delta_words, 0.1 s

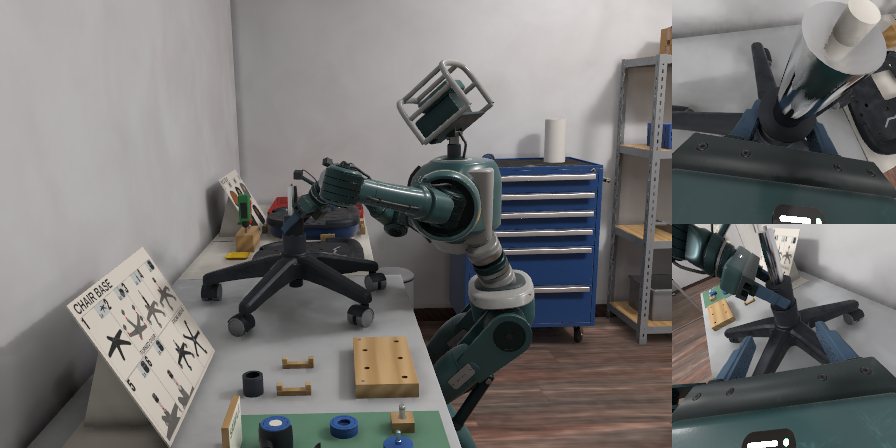R -59 320 1895, -42 37 -83, -89 -1 45, 84. L -134 353 1755, -63 70 34, 49 1 87, 56. Base. Camera 1326, -1 20 98, 100 3 0

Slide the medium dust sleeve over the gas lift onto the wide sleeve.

R right 0 L down 3 tipaway 0 open 22 B500500500
